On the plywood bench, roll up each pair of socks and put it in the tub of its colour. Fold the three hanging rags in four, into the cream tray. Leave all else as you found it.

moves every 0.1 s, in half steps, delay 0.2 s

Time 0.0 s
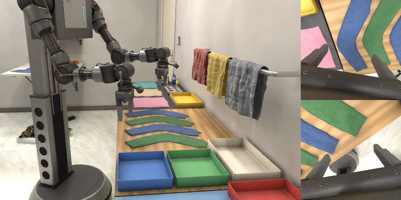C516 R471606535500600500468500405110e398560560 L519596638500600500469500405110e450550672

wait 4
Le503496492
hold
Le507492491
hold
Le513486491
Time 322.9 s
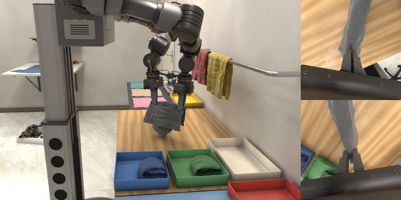C516 R536596536493600505556500583012e532499479 L506596556508600495443500418003e528506610

hold
hold
hold
hold
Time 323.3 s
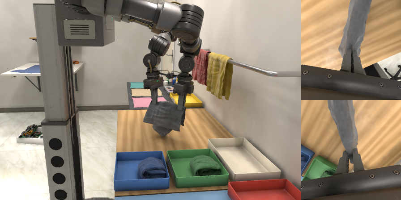C516 R536596536493600505556500583012e532499479 L506597556508600495443500418003e528506610

hold
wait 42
R498498500 L500494500502500502500e505488494
R496496500502502502500 L502486500504502504500e509474489
R494492497505506507500 L502476500503506506500e513454485
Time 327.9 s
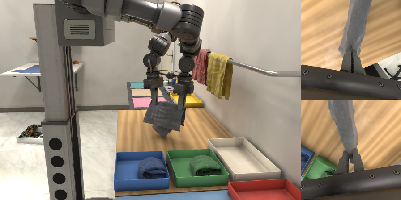C516 R536596536493600505556500583012e532499479 L506596556508600495443500418003e528506609

R495490493507508509500 L502470500503508506500e513454489
R497488492507508511500 L504468500505508507500e511460491
R497490494509508511500 L504468500505508507500e509468495
R496492496509508513500 L504470502505510507500e509462493
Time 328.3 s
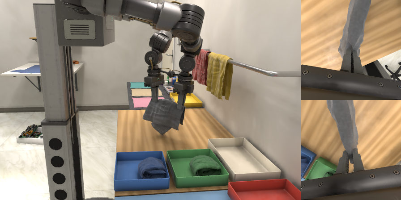C516 R535595535489599509559500581012e532499475 L507592556504600497440500420003e530498607

R492494495511510513500 L504470502505510507500e509454489
R492496497511510513500 L504472502507510507500e508454483
R492496495511510511500 L504472500507510509500e506456482
R492500495511510513500 L504474500507510509500e505462488
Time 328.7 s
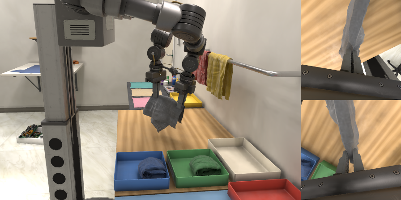C516 R535593534482597516564500577012e532500470 L508586557500600501436500423003e532490605

R492500497511510513500 L506476501505510507500
R490504499513510513500 L506478503505510507500
R490504501513510511500 L506478503507510507500
R488506501513510513500 L504480502507510507500
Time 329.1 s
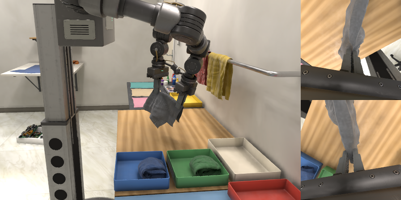C516 R533593533475594524569500572012e530503464 L509581557495600505431500428003e532484603

R488508501515510513500 L504482500507510507500
R488510501515512513500 L504484500507512507500e500478482
R488510503515512513500 L506484501509512507500e498470476
R485510507515512513500e486526477 L506486501509512507500e499466474
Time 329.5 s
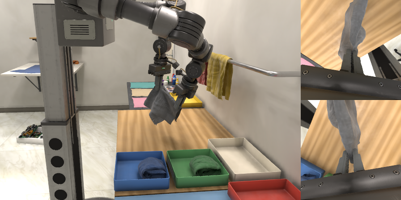C516 R531594534470590533573500568012e529506460 L510578557491599510427500432003e533482601

R485512509517512514500 L506486503509510507500e501470474
R485510509519512514500 L506484503507512507500e496470476
R483514510519512514500 L504488502509512507500e498482476
R483514512519512512500 L506486503509512507500
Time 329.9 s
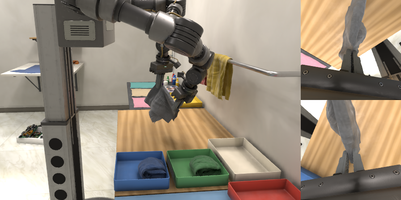C516 R529596535464582546579500562012e525512454 L511575557487598517421500438003e532475595

R483514514519512512500 L508488501509512507500
R484512517521512512500 L508488501509512507500
R484512519523514514500 L506490503511514507500
R484514521523514514500 L506490503512514505500e493486465
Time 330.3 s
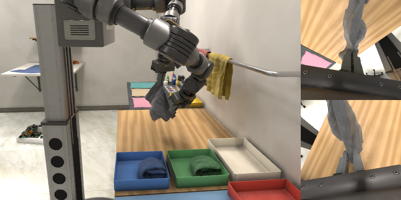C516 R525599537462572558583500555012e520520450 L512573558484596524416500445003e531473591

R484514523523514514500 L506490501512514505500e492480461
R484514525523514512500 L508492501512514505500e488474455
R483514527523512512500 L508492501511512507500e490478461
R488512523521512510500 L506494503510512505500e489486465
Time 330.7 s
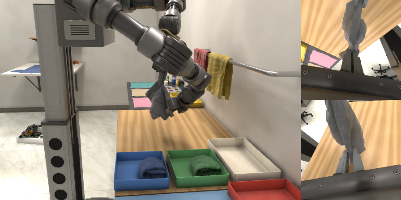C516 R522601542462558572588500547012e515528449 L513571558483593532412500453003e530469583

R490510519515508508500 L504496502508508503500
R495504512510506503500 L502498502504506500500
hold
hold
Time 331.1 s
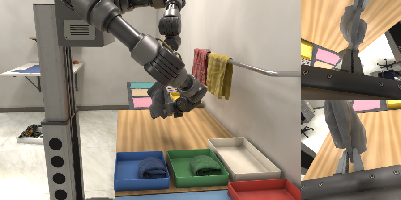C516 R520603546463546581591500541012e511534449 L515570558483591539409501459003e528468578

hold
hold
hold
hold
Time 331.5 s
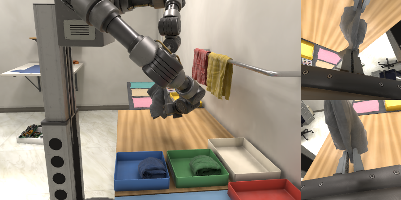C516 R520603546464545582591499541012e510534449 L515570558483591539409501460003e528468578

hold
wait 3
R500500500500500500518
hold
hold
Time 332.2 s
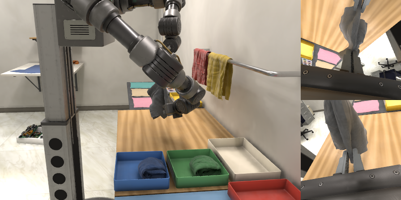C516 R520603546464546581591499541012e510534449 L515570558483591539409501459003e528468578

hold
R500500500500500500510
R502498498
R503496494
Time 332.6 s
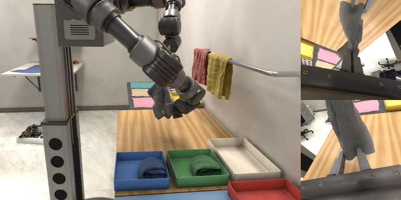C516 R520603546464546581591499541036e510534449 L515570558483591539409501459003e528468578

R505492488
R505492486
R508492485 L500498500500506502500
R507492487 L500496500498514502500
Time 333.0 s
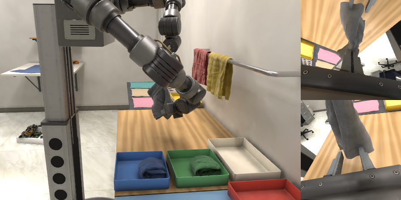C516 R521603544464546581591500540040e510533447 L515570558483591539409501459003e528468578

R507492487 L500492500496526500500
R508492485 L498490500494534499500
R510492483 L498488500494538499500
R510492483 L498488500496538502500
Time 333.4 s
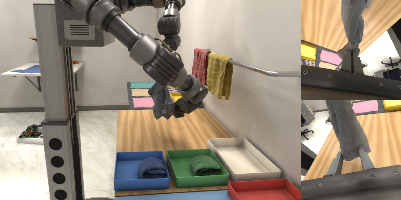C516 R522601542464545581591500541040e511532446 L515569558487591539405500470003e528465577

R510490483 L498488498496538502500
R508490485 L498488498496538502500
R506490484 L498488498494538499500e494474495
R506490482 L500488498494538499500e493472493
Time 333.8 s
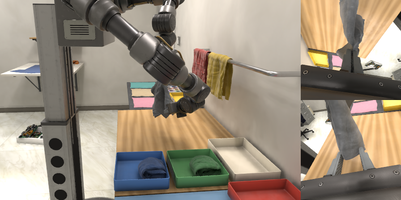C516 R524600538464546582591499540040e511530443 L514567558496592538400498495003e527462576

R506486480 L500488498494538499500
R506484480 L498488498496538502500
R504484480498500500500 L498488498494538501500
R504484478496502500500 L500490498494538501500
